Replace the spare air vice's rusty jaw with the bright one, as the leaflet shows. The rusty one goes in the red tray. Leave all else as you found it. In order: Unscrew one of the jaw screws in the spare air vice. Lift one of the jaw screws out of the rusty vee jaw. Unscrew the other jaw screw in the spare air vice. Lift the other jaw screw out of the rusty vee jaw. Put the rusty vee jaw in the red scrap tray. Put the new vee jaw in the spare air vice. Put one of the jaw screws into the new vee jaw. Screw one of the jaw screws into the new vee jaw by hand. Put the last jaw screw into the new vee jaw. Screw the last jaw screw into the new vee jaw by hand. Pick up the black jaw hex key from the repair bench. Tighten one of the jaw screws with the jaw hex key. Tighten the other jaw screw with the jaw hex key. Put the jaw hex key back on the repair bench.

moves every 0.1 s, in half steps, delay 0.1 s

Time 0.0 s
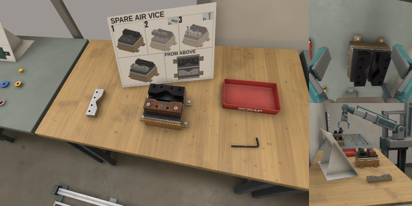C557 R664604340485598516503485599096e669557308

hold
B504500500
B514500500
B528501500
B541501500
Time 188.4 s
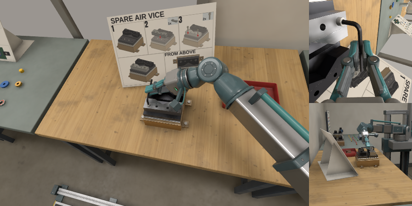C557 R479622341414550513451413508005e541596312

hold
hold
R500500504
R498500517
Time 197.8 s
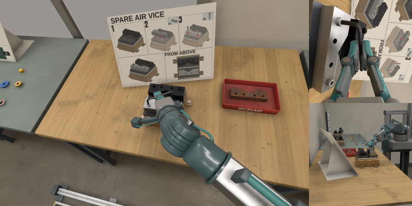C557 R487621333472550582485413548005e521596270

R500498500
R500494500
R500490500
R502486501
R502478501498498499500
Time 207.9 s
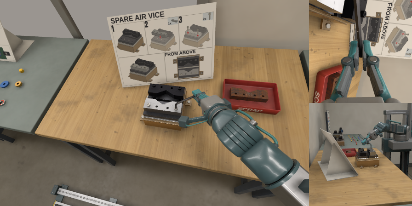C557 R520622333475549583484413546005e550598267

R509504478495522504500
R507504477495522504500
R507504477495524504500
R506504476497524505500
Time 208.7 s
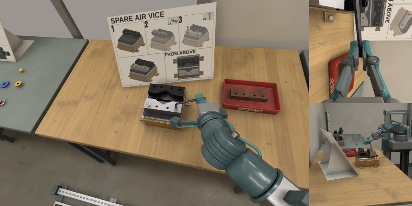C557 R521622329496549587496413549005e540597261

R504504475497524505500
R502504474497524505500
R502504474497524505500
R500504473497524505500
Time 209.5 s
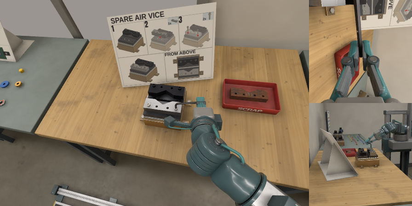C557 R521622326507549587501413549004e535597260

hold
R499498502
R500500500500500500500
hold
hold
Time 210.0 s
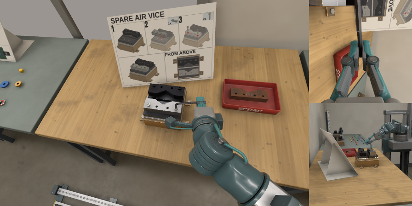C557 R521622326506549587500413549004e536597260

hold
R500500500500500500500
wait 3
R500500500500500500510
R500500500500500500509
hold
hold
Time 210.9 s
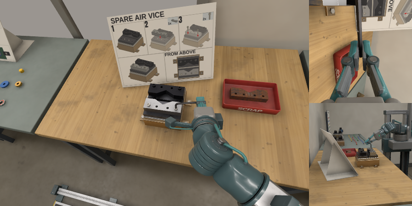C557 R521622326506549587499413549011e536597260

hold
R490498502500498504500
R477498501501492507500
R466496500501486507500
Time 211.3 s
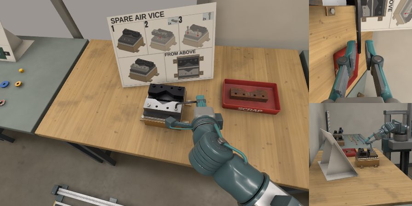C557 R521622326506549587499413549015e536597260

R462498499499484506500
R463496497498482504500
R464496495498484504500
R476496494499488502500
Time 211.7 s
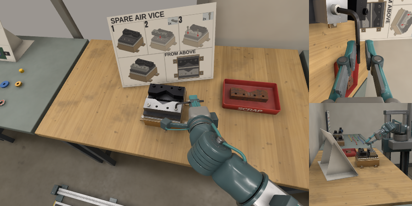C557 R514621326495549587498413549015e535596260

R486498497
hold
R498500499500498500485
hold
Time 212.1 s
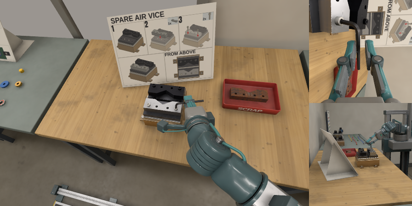C557 R511621326492550586497413549015e535596260

hold
hold
hold
hold
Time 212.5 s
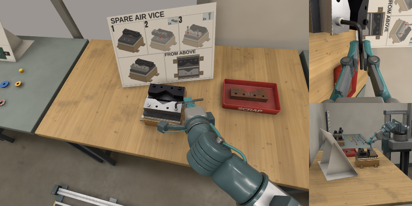C557 R511621326491550586496413549006e535596260

hold
hold
R502496501
R502494501
R502490501
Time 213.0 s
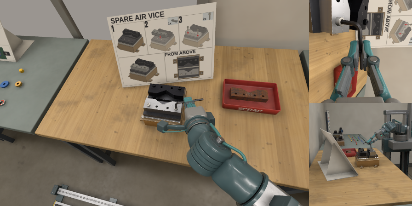C557 R511621326491550586496413550005e535596260

R500488500
R500478500
R501468498499500497500
R512462495496490482500
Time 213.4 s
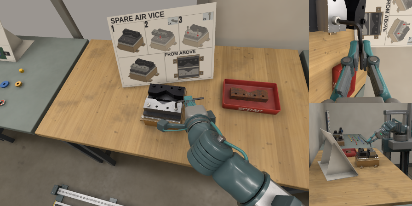C557 R512619326491550586496413549005e535594260

R524464488492478462500
R542484479486462439500
R554510474484448422500
R560530470481438414500
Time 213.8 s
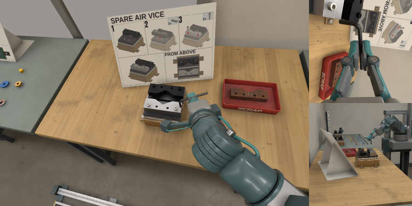C557 R515613324492555583474418552005e538587260

R561538469481432411500
R562540467477428414500
R562540467476424416500
R564540468476420420500
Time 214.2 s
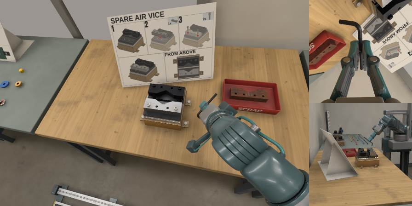C557 R527620318494571570416458535005e548585260

R562538467476418425500
R562538467476414429500
R562538467474410433500
R562540467474408437500
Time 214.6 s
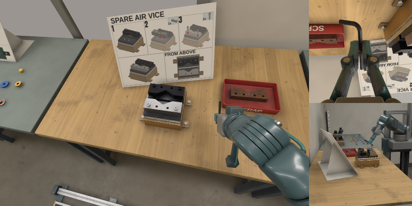C557 R538627312497583556401503489005e556586261

R562540467474406442500
R562538467472404445500
R561538469472400450500
R561540469472400454500
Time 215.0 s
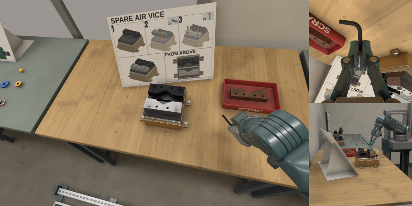C557 R548633306499591542423527442005e562587263

R561542469472400459500
R555550472474414467500
R541558478479430476500
R525562486487456486500
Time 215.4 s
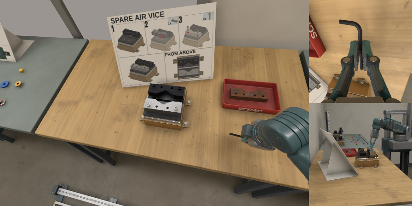C557 R558640301503596526477526406005e570591265

R510560494
R504546497
R502532501
hold
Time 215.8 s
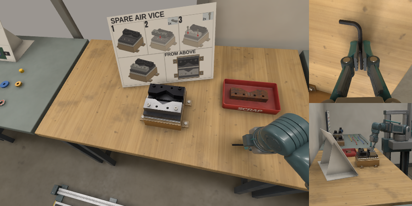C557 R561651299504598521497521402005e572599266

R500506500
hold
hold
R500500500498500499510
R500500500498500499509
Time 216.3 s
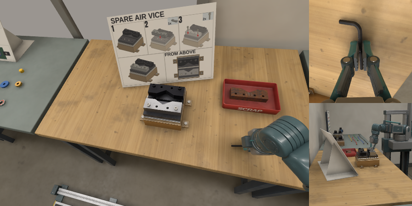C557 R561653299504598521497521402005e572600265

hold
hold
hold
hold
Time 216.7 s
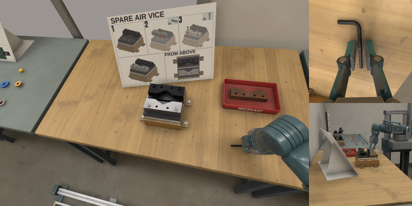C557 R561653299504598521497521402015e572600266

R499488497
R499466493
R499432488503500504540
R503398486505498512540
